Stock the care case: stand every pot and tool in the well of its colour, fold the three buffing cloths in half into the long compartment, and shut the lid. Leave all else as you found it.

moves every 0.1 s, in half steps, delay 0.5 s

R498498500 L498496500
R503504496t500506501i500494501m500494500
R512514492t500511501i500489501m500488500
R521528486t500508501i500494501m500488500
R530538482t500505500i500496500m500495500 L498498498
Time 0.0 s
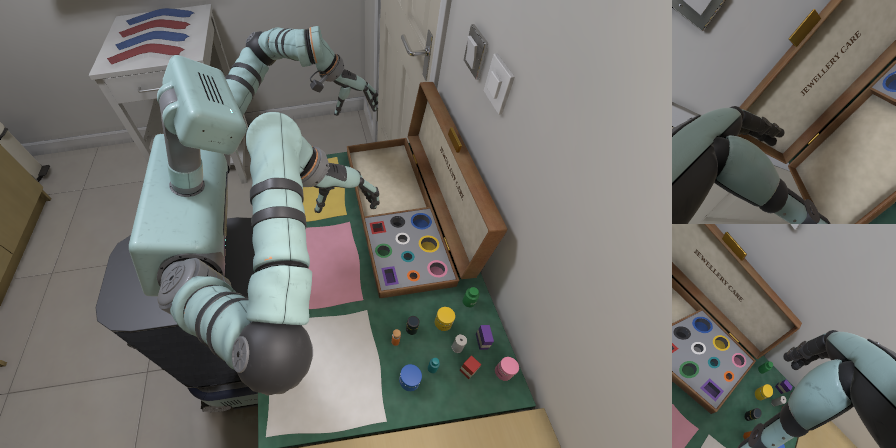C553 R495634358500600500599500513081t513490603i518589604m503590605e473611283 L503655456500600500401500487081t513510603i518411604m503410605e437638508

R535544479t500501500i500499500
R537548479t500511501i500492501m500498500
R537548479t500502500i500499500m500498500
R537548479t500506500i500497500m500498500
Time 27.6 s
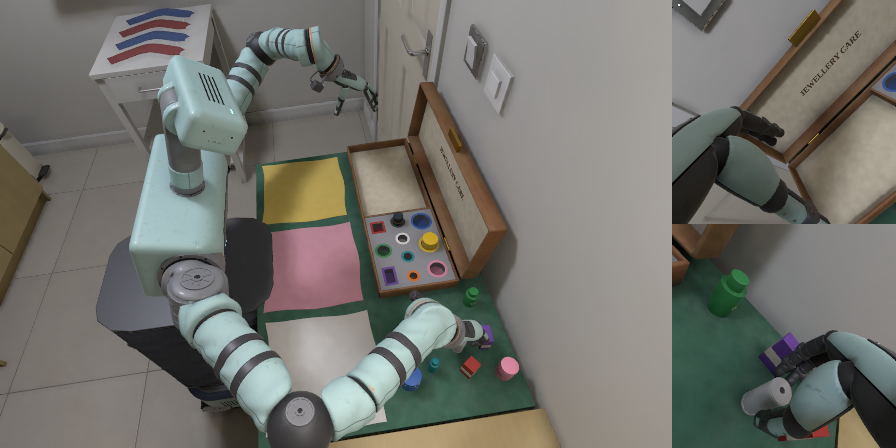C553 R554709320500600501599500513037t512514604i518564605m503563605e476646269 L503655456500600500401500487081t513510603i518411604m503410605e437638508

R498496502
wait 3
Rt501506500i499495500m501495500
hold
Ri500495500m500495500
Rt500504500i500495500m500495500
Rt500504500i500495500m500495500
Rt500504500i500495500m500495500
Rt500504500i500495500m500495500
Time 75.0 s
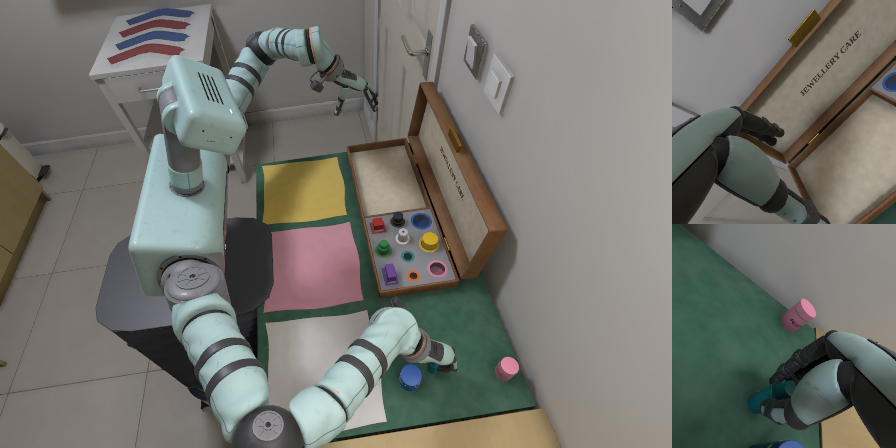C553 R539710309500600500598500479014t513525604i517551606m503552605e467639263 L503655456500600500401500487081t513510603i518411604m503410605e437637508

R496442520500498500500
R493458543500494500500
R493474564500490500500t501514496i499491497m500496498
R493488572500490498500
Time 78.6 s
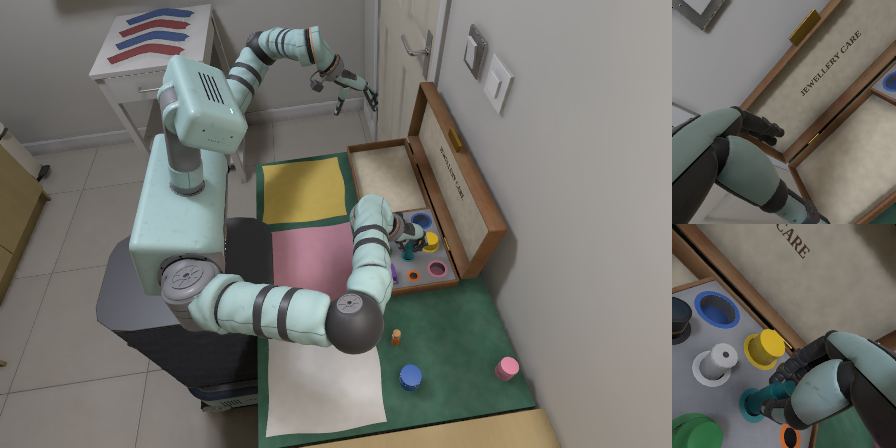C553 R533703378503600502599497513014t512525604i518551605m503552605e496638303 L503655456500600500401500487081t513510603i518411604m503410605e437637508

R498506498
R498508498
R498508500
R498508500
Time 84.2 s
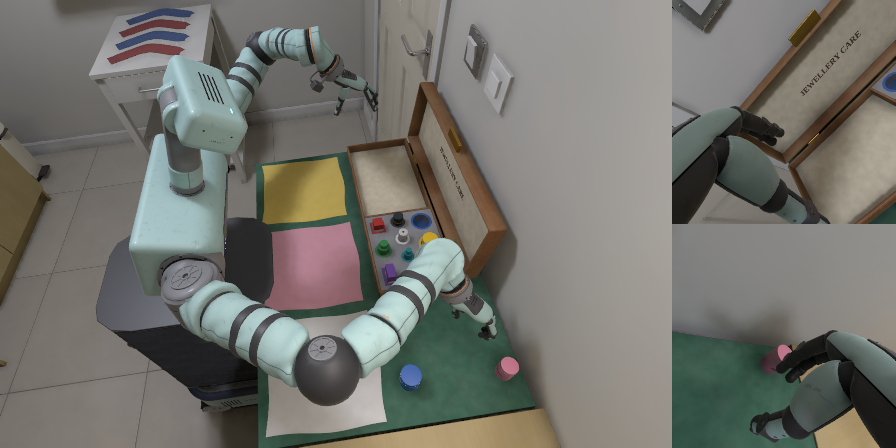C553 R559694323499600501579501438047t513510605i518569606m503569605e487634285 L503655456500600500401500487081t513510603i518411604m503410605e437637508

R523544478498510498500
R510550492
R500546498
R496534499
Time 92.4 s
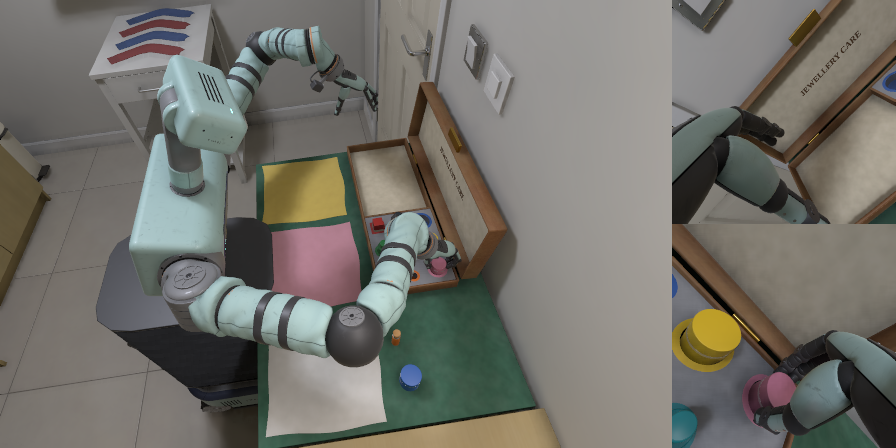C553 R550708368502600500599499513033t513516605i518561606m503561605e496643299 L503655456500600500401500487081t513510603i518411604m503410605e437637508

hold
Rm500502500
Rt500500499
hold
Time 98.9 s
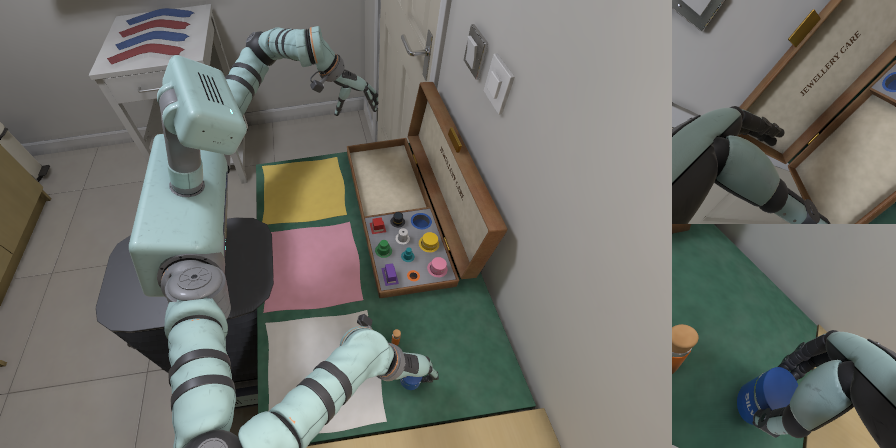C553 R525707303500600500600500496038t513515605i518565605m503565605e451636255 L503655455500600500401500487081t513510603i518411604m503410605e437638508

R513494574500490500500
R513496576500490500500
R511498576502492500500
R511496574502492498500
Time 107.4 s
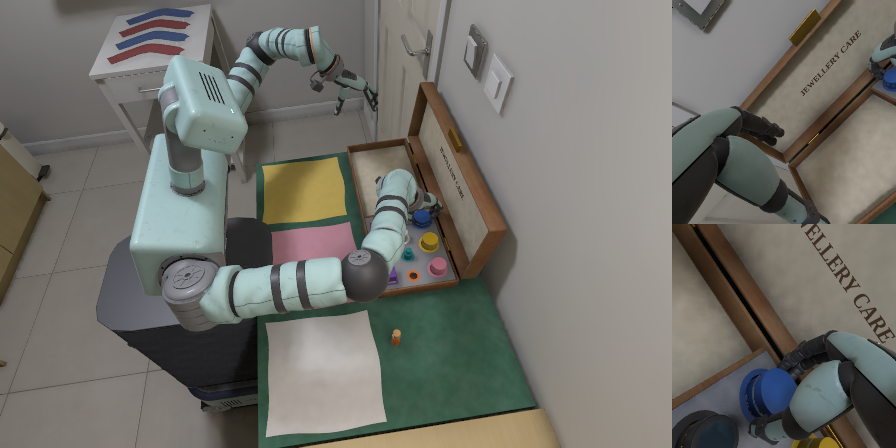C553 R545708406500600500592500538051t512508605i518571605m503571605e501646327 L503655456500600500401500487081t513510603i518411604m503410605e437638508

R480472439500506500500
R476488428500506500500e493494437
R475496425500508500500
R475498425500508502500
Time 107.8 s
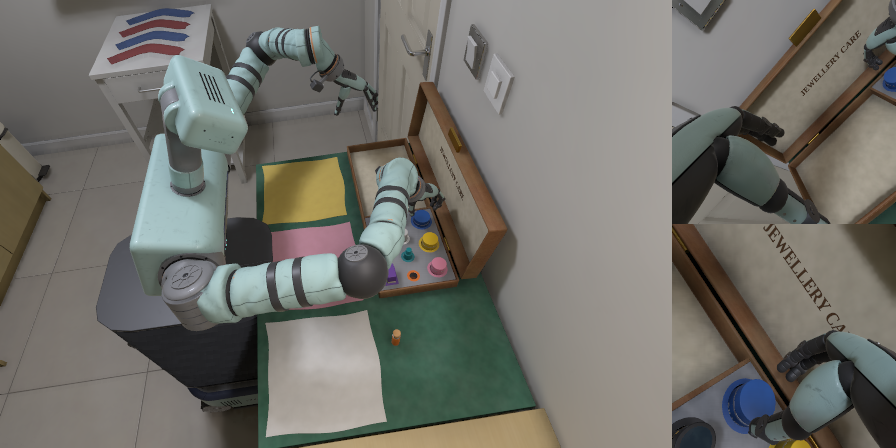C553 R545698406500600500592500538051t512508605i518571605m503571605e500641327 L503655456500600500401500487081t513510603i518411604m503410605e437638508

R475498425500506502500
R475498425500506502500
R475500425500508502500
R475500425498508500500
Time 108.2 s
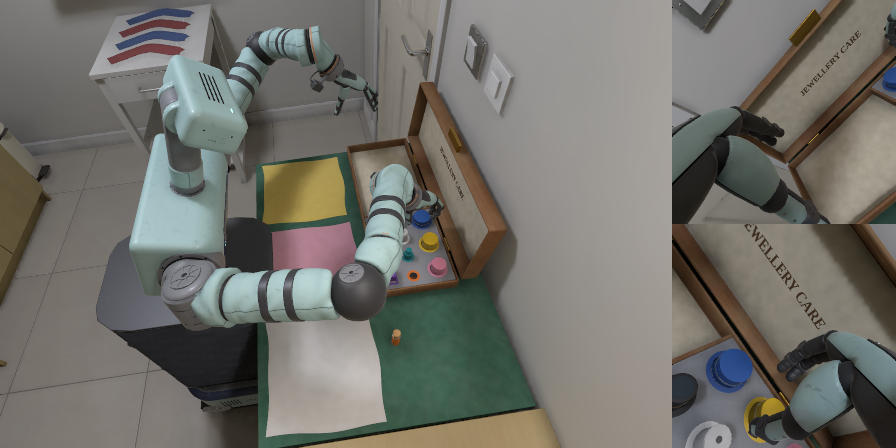C553 R540693391501600501594499533051t512508605i518571605m503571605e497635311 L503655456500600500401500487081t513510603i518411604m503410605e437637508

R477498426498506500500
R477498426500506502500
R475500425500508502500
R475500425498508502500
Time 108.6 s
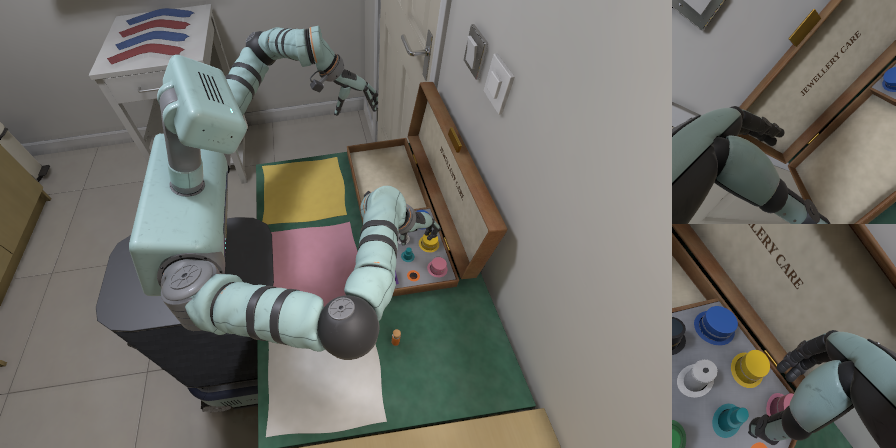C553 R535693374500600501596499528051t512508605i518571605m503571605e492634296 L503655456500600500401500487081t513510603i518411604m503410605e437637509

R477498426498506502500
R476496428500506500500
R474498427500508500500
R474498427500508502500
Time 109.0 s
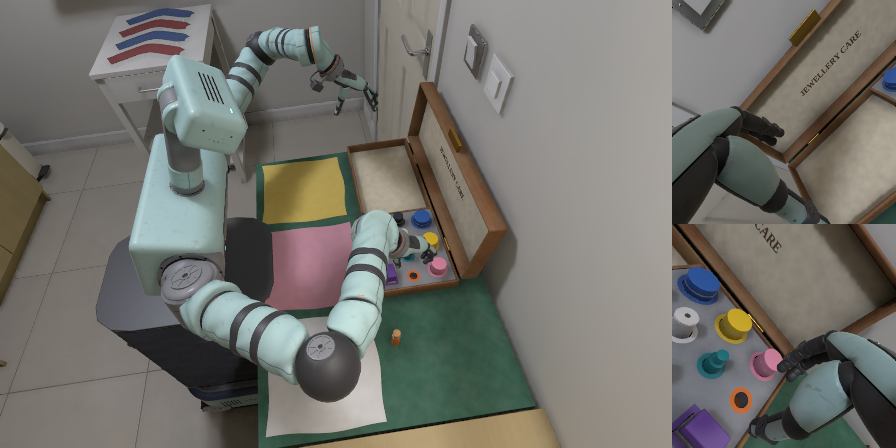C553 R531693360501600501597499524051t512508605i518571605m503571605e487633286 L503655456500600500401500487081t513510603i518411604m503410605e437637509

R476498428498506502500
R476500428498508502500
R478516438
R486542460500504500500
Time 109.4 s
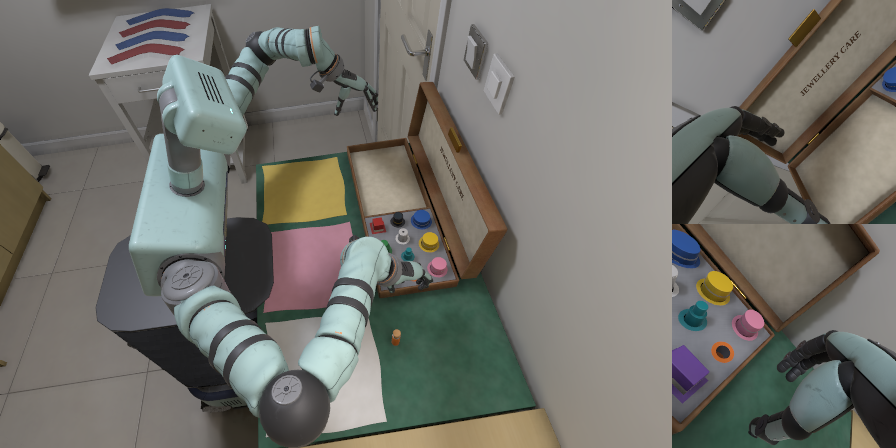C553 R526693344501600501598499519051t512508605i518571605m503571605e476633273 L503655456500600500401500487081t513510603i518411604m503410605e437637508

R492558478
R498558491
R498548500
R498534502
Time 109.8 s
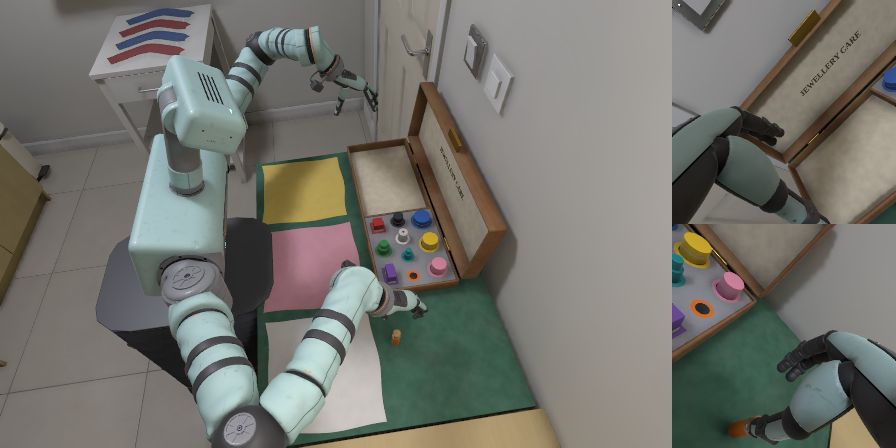C553 R521694328500600500599500514051t512508605i518571605m503571605e463633262 L503655456500600500401500487081t513510603i518411604m503410605e437637508

R498518500
hold
R498498502
hold
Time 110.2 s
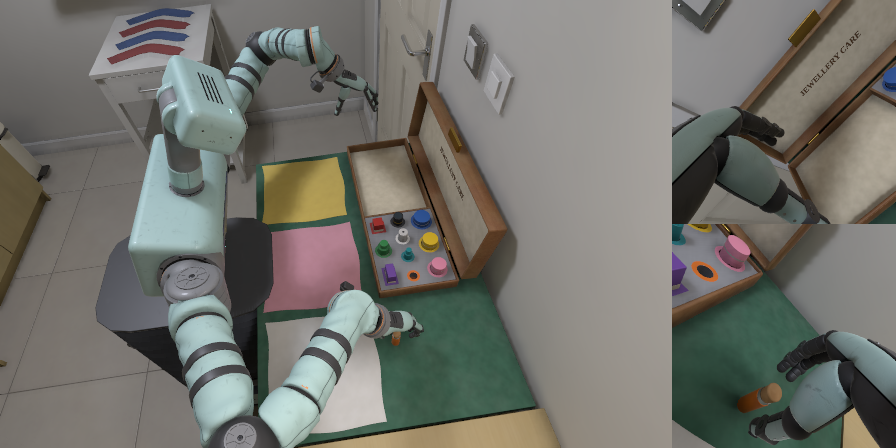C553 R520707324500600500599500513051t512508605i518571605m503571605e460636260 L503655456500600500401500487081t513510603i518411604m503410605e437638508

hold
hold
hold
hold
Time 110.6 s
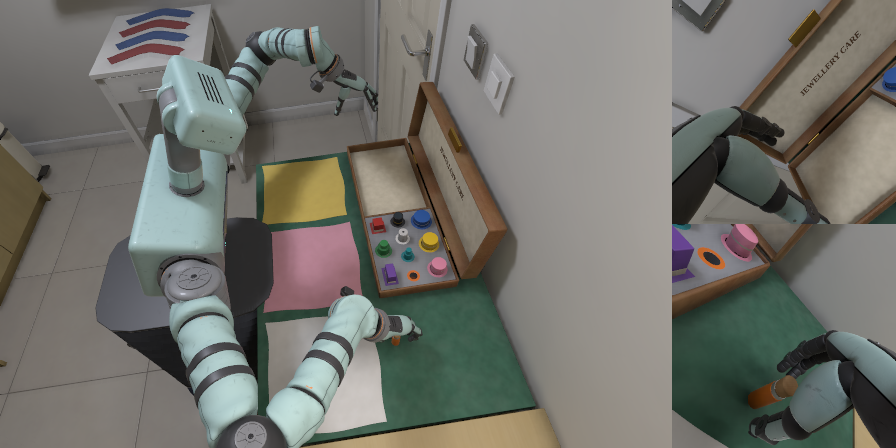C553 R519711324500600500599500513051t512508605i518571605m503571605e462638260 L503655456500600500401500487081t513510603i518411604m503410605e437637508

R500496502
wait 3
Rt500504500i500495500m500495500
hold
Ri500495500m500495500
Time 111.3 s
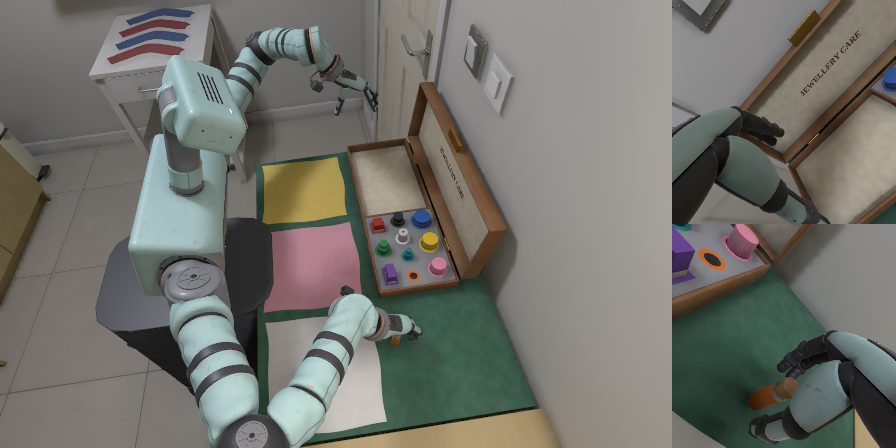C553 R520711324500600500599500513051t512508605i518571605m503571605e462639260 L503655456500600500401500487081t513510603i518411604m503410605e437637508

Rt500504500i500495500m500495500
Rt500504500i500495500m500495500
Rt500504500i500495500m500495500
Rt500504500i500495500m500495500
Rt500505500i500495500m500495500
Rt500505500i500495500m500494500
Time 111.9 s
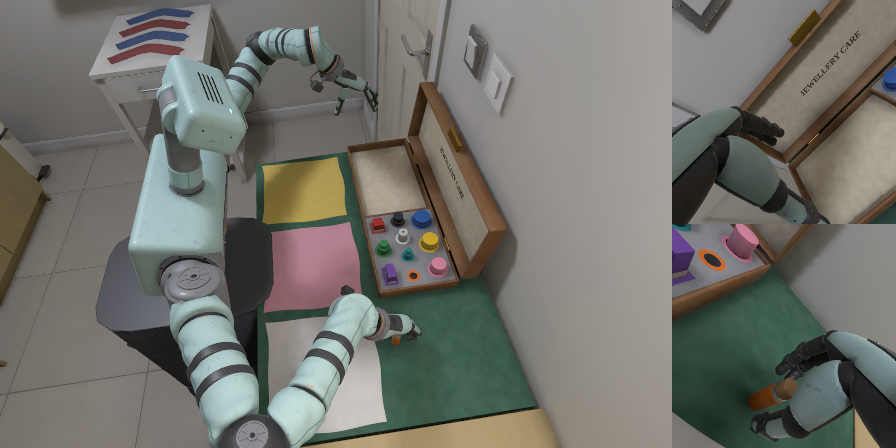C553 R520711324500600500599500513043t513511605i518566605m503566605e462639260 L503655456500600500401500487081t513510603i518411604m503410605e437637508

Rt500506500i500495500m500494500
Rt500506500i500495500m500494500
Rt500506500i500494500m500494500
Rt500506500i500494500m500494500
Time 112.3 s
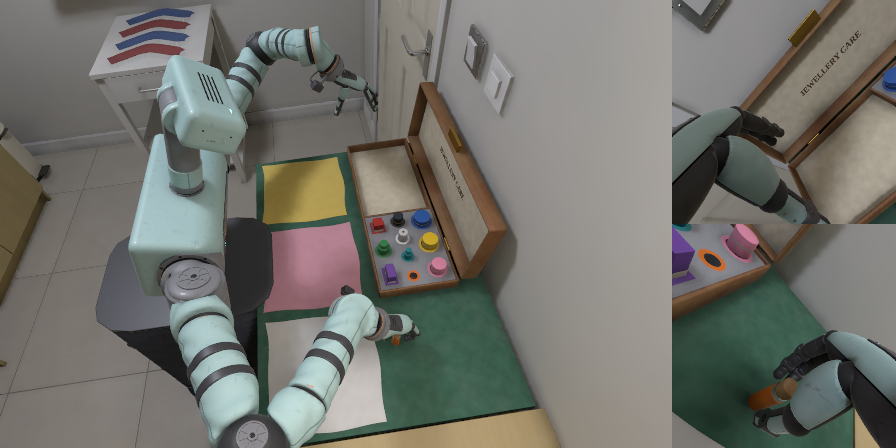C553 R520711324500600500599500513033t513515605i518560605m503560605e462639260 L503655456500600500401500487081t513510603i518411604m503410605e437637508

Rt500506500i500494500m500494500
Rt500503499i500498499m500499499
Rt500508497i500496498m500498498
Rt501513496i499493497m500497498
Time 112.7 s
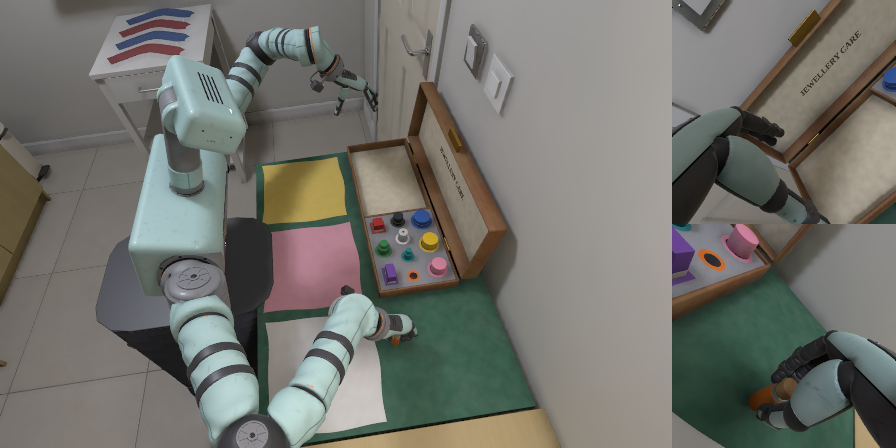C553 R520711324500600500599500513020t513521605i518554606m503553606e462639260 L503655456500600500401500487081t513510603i518411604m503410605e437637508

Rt501516495i499491497m500495498
Rt501514496
hold
hold
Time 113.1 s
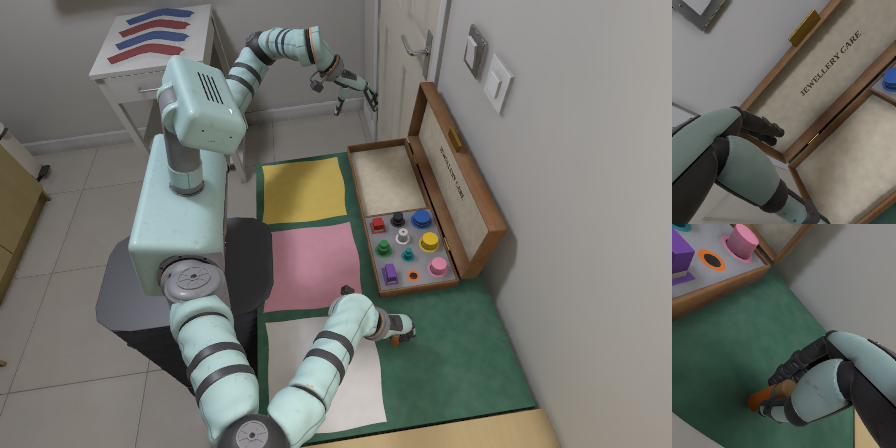C553 R520710324500600500599500513012t513524606i518550606m503549606e462638260 L503655456500600500401500487081t513510603i518411604m503410605e437637508

R498480500m501495498
R498460500
R501444506
R509438516500502500500
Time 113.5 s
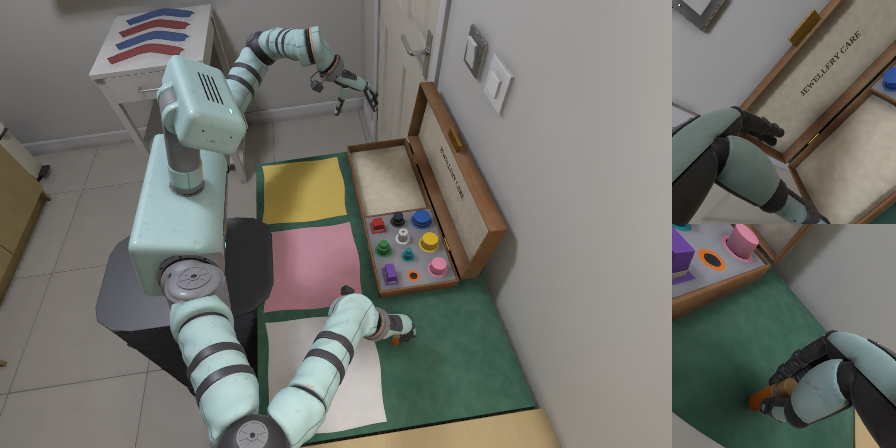C553 R520711324500600500599500513011t513526604i518550605m503549605e462639260 L503655456500600500401500487081t513510603i518411604m503410605e437637508

R521454537500510500500e541486529
R533478558500520500500e575490552
R539490567500524500500
R540496572500524500500
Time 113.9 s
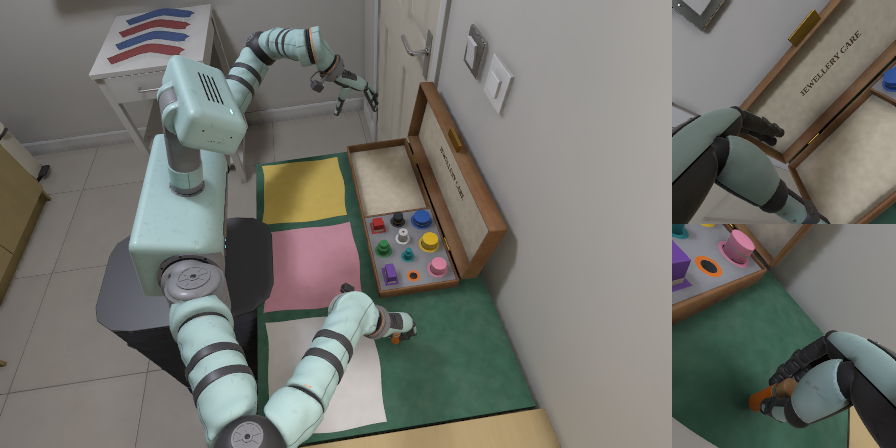C553 R520707324500600500599500513011t513526605i518550605m503549605e461637260 L503655456500600500401500487081t513510603i518411604m503410605e437637508

R534496572500524498500
R528496573500524498500
R520496578500524498500
R512498578501524496500
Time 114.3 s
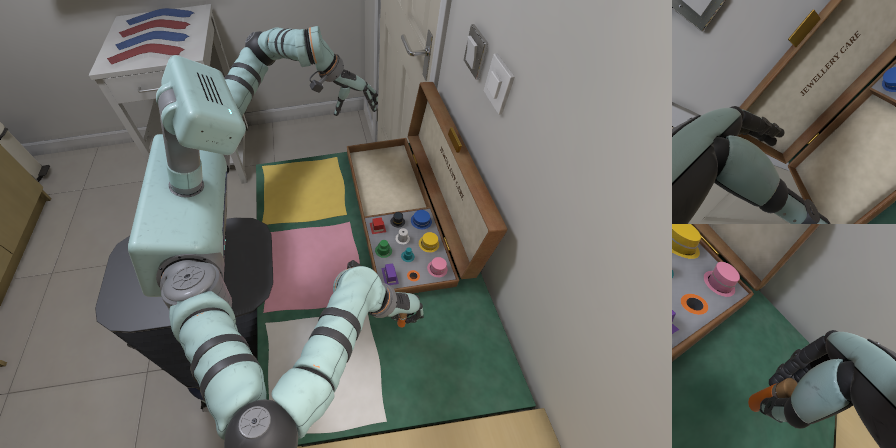C553 R524698332500600500600500505011t513526605i518550605m503549605e469634266 L503655455500600500401500487081t513510603i518411604m503410605e437638508

R505506566501520496500
R500516547500516498500
R499522524
R499522506
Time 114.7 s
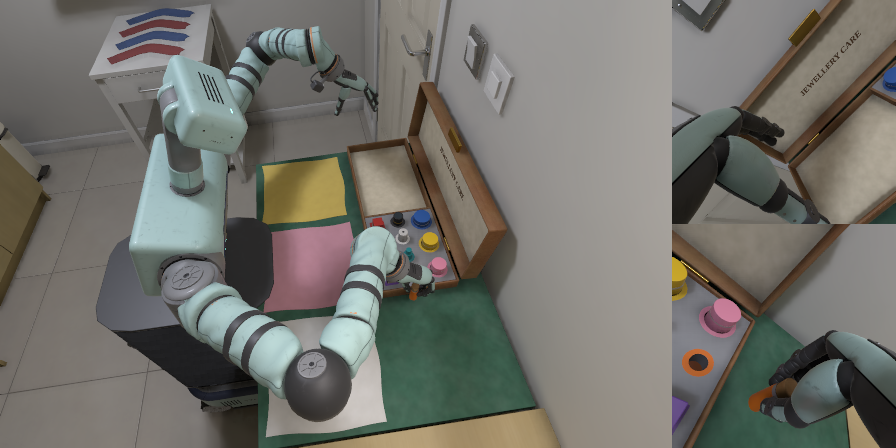C553 R532697348500600500599500486011t513526605i518550605m503549605e485634282 L503655456500600500401500487081t513510603i518411604m503410605e437637508

R498512498
hold
hold
R498498500
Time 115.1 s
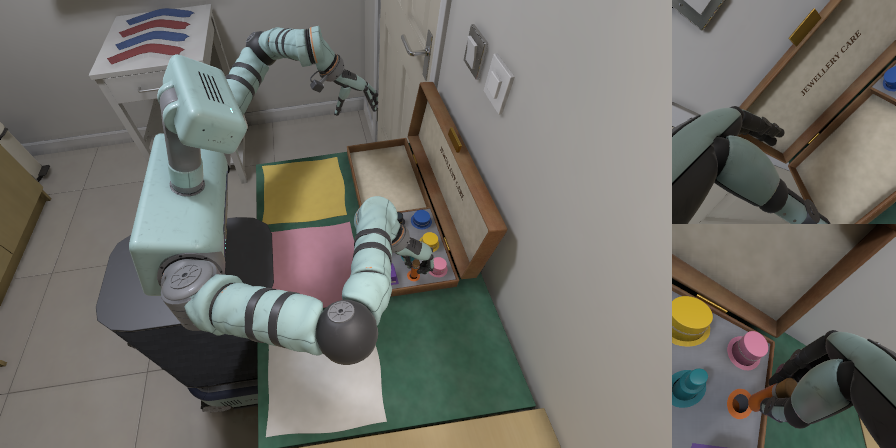C553 R534699363501600500596499471011t513526605i518550605m503549605e494635299 L503655456500600500401500487081t513510603i518411604m503410605e437637508

R498498500498500500500
R498498498
hold
R496500497
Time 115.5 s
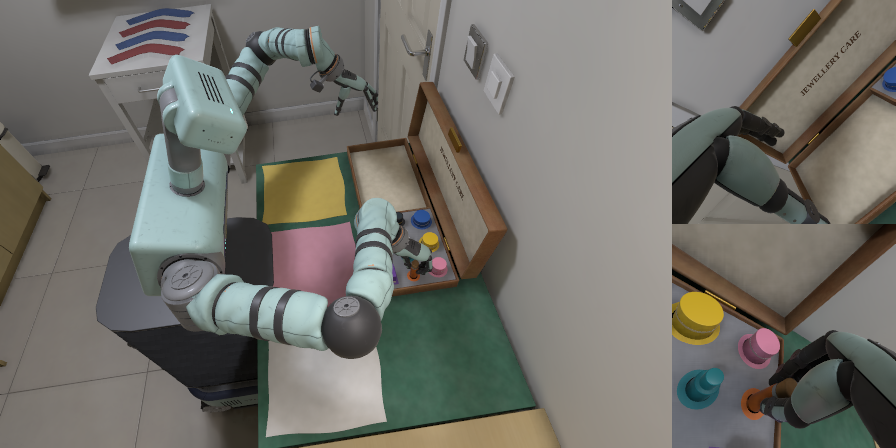C553 R534703364501600500595499470011t513526605i518550605m503549605e495637301 L503655456500600500401500487081t513510603i518411604m503410605e437637508

R496504499
R498506500
R498508498
R498508498
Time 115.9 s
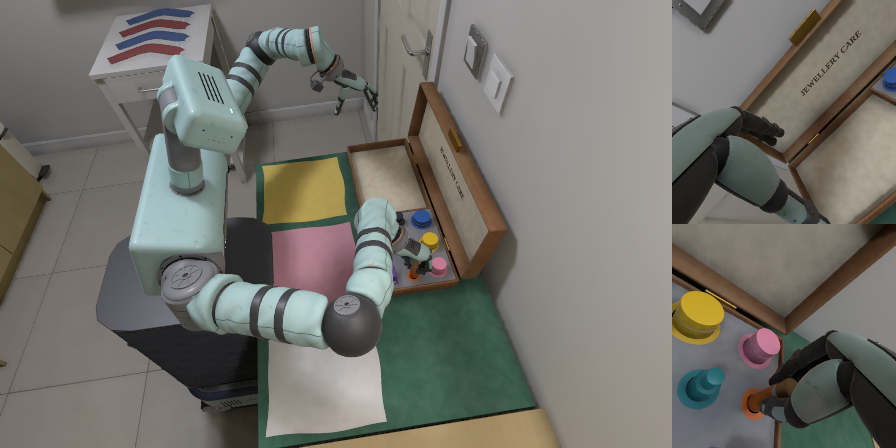C553 R535703364501600499595499470011t513526605i518550605m503549605e495636301 L503655456500600500401500487081t513510603i518411604m503410605e437637508

R498508498
R498510500
R498510500
R498508498
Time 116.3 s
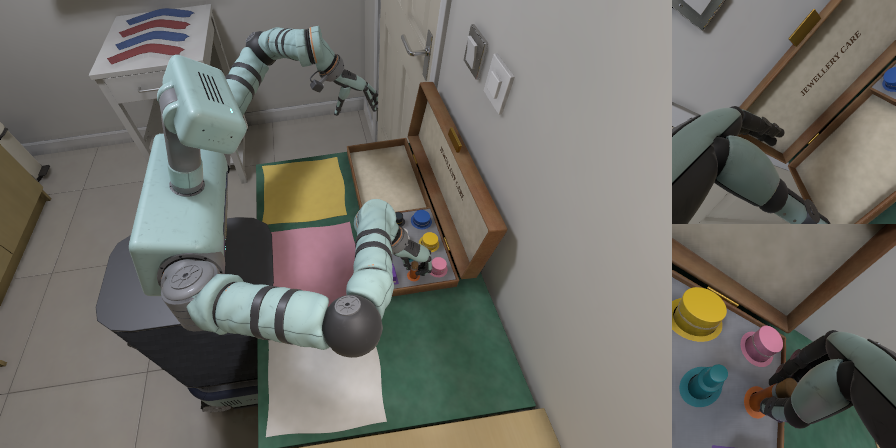C553 R534705364501600499595499470011t513526605i518550605m503549605e495637301 L503655456500600500401500487081t513510603i518411604m503410605e437637508

R498506498
R498502500
hold
hold
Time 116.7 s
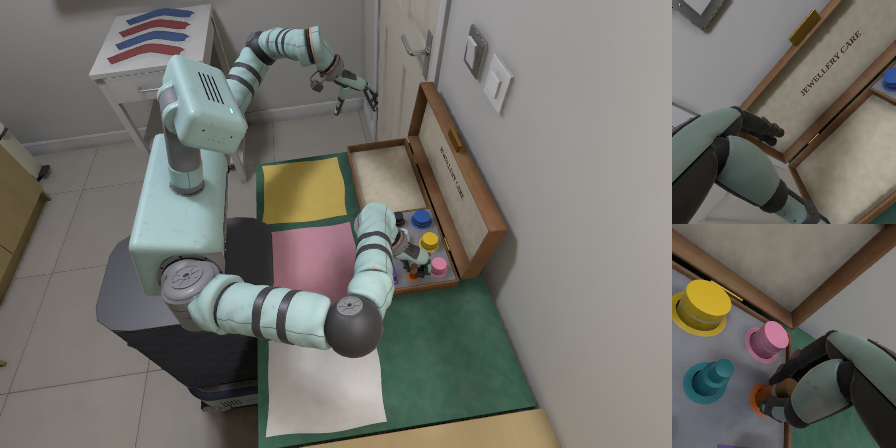C553 R534707364501600499595499470011t513526605i518550605m503549605e496639302 L503655456500600500401500487081t513510603i518411604m503410605e437637508

Rt501510497i500493497m500496498 L498504489t500498501i500502501m500503500
Rt500504499i500498499m500499499 L498514481t500492501i500508501m500508500
Rt500499500i500501500m500501500 L497522473t500489501i500511501m500512500
Rt500499500i500501500m500501500 L499528465t500488500i500512500m500512500
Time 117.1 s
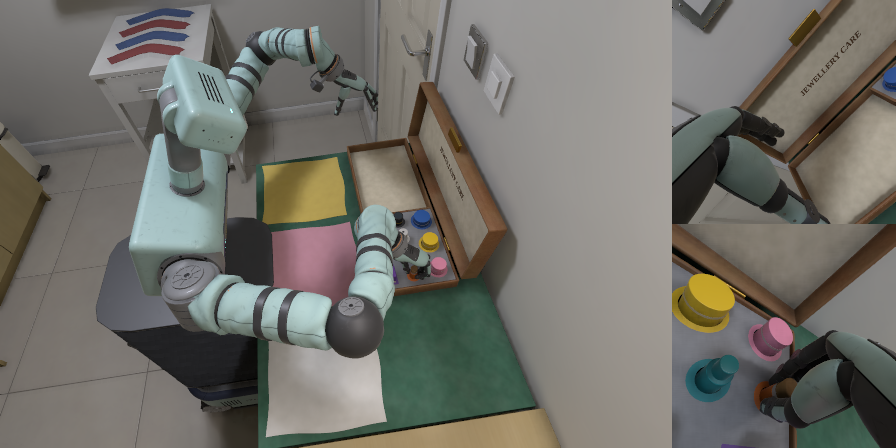C553 R534709364501600499595499470011t513526605i518550605m503549605e496640302 L503655456500600500401500487081t513510603i518411604m503410605e437637508

R498494498t500498500i500502500m500502500 L500532461t500488500i500511500m500512500
R498488498t500498500i500502500m500503500 L498532461t500498500i500501500m500501500
R498478500t500495500i499507500m500508500 L498532461t500489500i500507500m500505500
R498466500t500490500i500511500m500512500 L498534459t500496500i500502500m500502500
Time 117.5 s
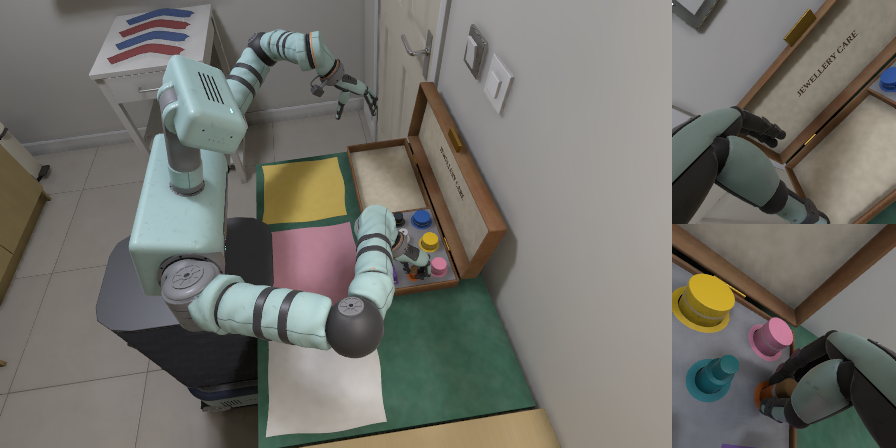C553 R534709364501600499595499470012t513525605i518550605m503549605e496640302 L503657453500600500401500487077t513505604i518417606m503416605e438638508

R496454497t500487500i500514500m500515500 L498534459t500496500i500504500m500505500
R494446499t500491500 L498534459t500493500i500505500m500503500
R485446501500494500500i500506500 L498534461t501481497i500513499m500507499
R473452504500488500500 L498534461t500498500i500502500m500502500
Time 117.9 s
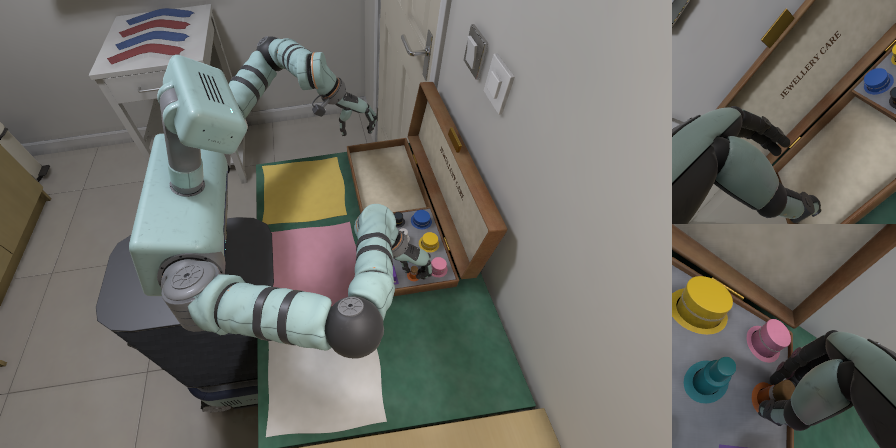C553 R534708364501600499595499470017t513523605i518553605m503552605e496639302 L503665445500600500401500487056t513495605i518426606m503426605e444640506

R458468507500480500500 L498534461t500506500i500497500
R445482509500472502500 L498534459t499511501
R439486510500468502500 L498534459m500499500
R439486510500468502500 L498532461e534530472
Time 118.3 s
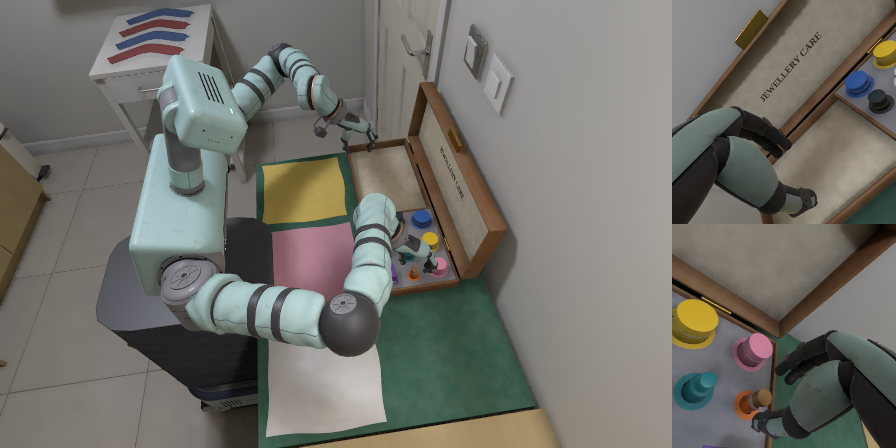C553 R534698364502600500596498471043t513511605i518567605m503567606e494634301 L504673436500600500401500487042t513487605i518433606m504431605e452643502

R445488509500470502500 L497530465
R451492508500476502500 L498526471
R462492506502482502500 L499518477
R474494505502488502500 L497510483
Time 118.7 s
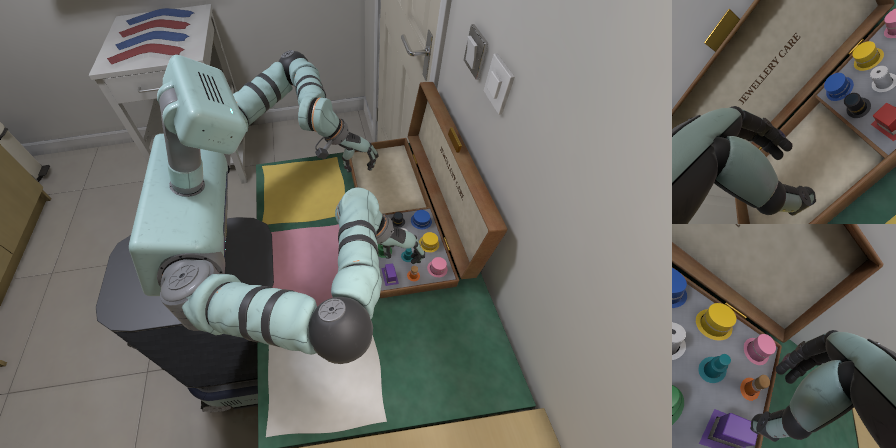C553 R524692366501600500599499488045t512511605i518568605m503569606e491629297 L504682428500600500401500487043t513488605i518433605m504432605e459647497

R485496501500492502500 L498504491
hold
R498498500500500500500
hold
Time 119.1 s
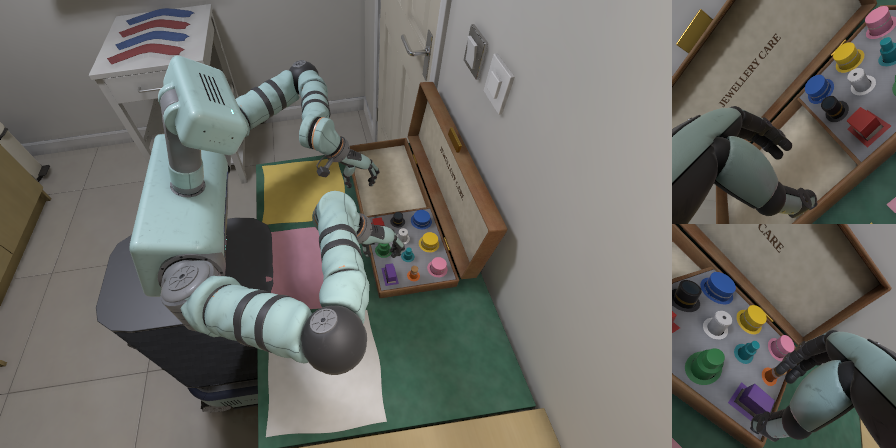C553 R513690368501600500600499508045t512511605i518568605m503569606e489628293 L504689421500600500401500487045t513489605i518432605m504432605e466652491

hold
hold
L496494499
hold
hold
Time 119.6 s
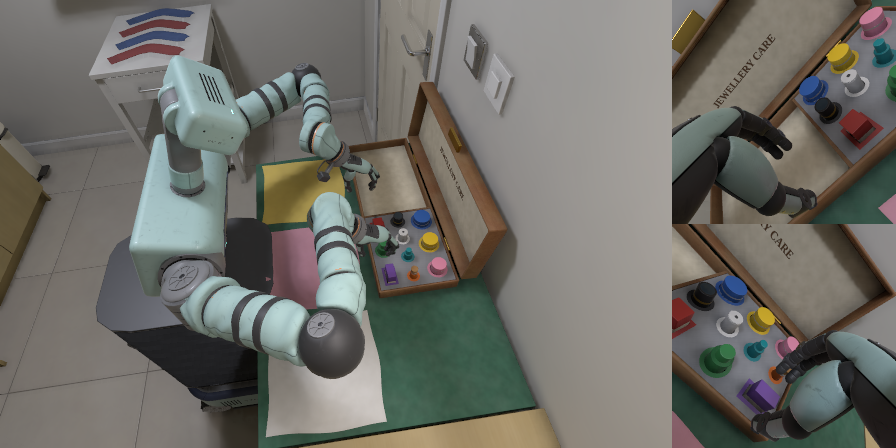C553 R510690368500600500599500513045t512511605i518568605m503569606e488628292 L504690419500600500401500487045t513489605i518432605m504432605e468653490

hold
B496501500
B485504500
R494494501 B470507500
L485490501 B458510500
B452512500
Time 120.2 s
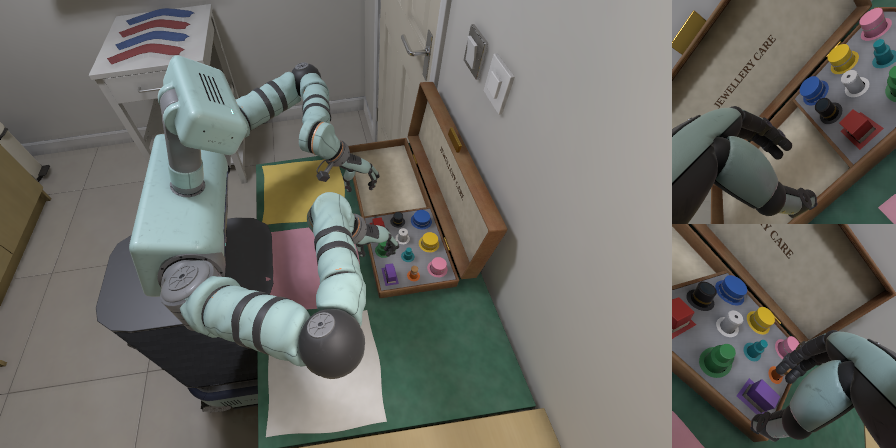C553 R510690368500600500599500513045t512511605i518568605m503569606e488628292 L504689419500600500401500487045t513489605i518432605m504432605e468652490

B452512500
B459511500
B471508500
B487504500
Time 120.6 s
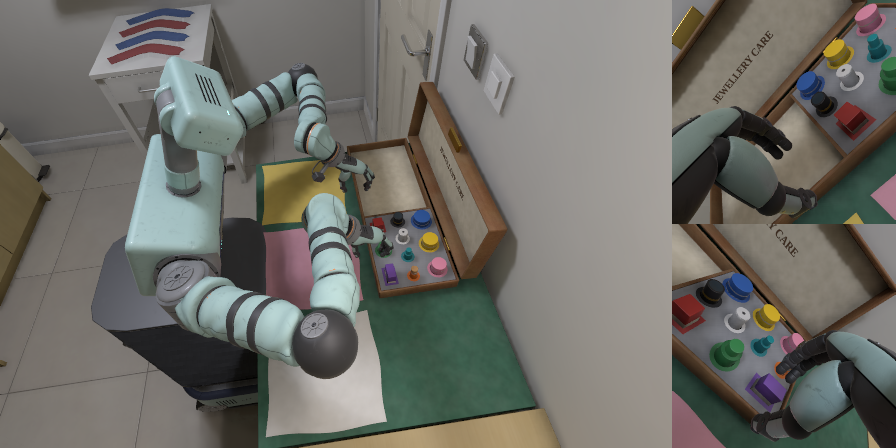C553 R505691368499600500599501513045t512511605i518568605m503569606e481628292 L498690420499600500401499487045t513489605i518432605m504432605e461652490

B496507500
B497518500
B494531500
B492543500
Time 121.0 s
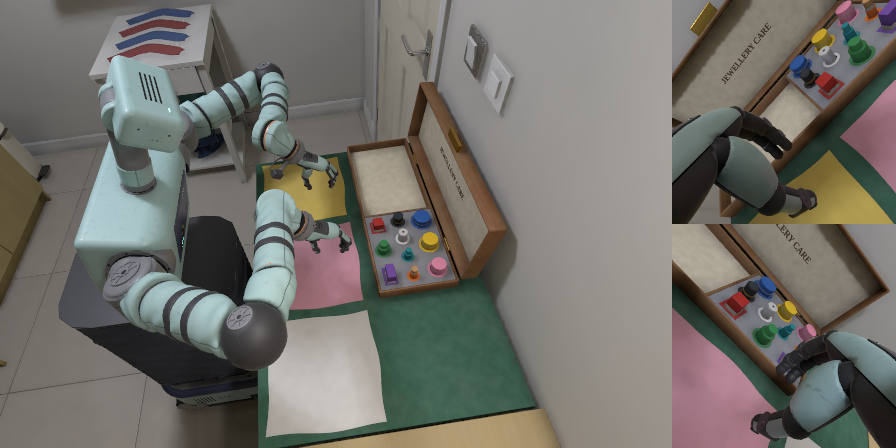C553 R482689371501600500599499513045t512511605i518568605m503569606e461628295 L475689422501600500401501487045t513489605i518432605m504432605e440652493

B490552500
B489557500
B489558500
B489555500
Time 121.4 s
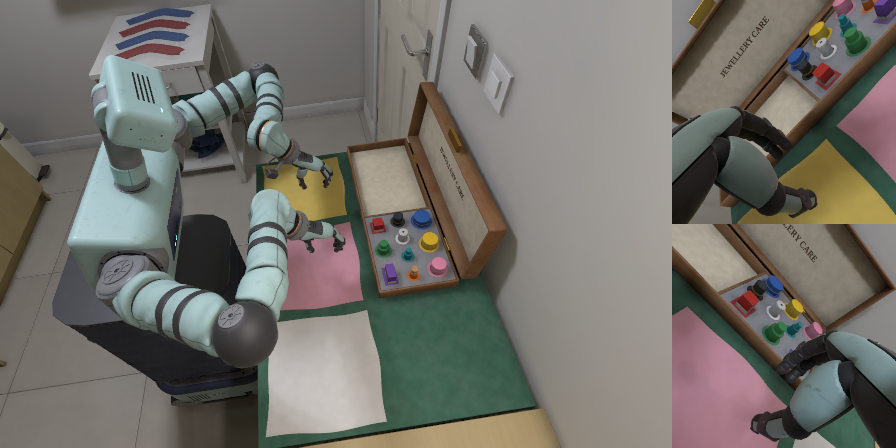C553 R480691374499600501599501513045t512511605i518568605m503569606e457628299 L473690425499600501401499487045t513489605i518432605m504432605e436653497

B490549500
B492540500
B495528500
B497514500
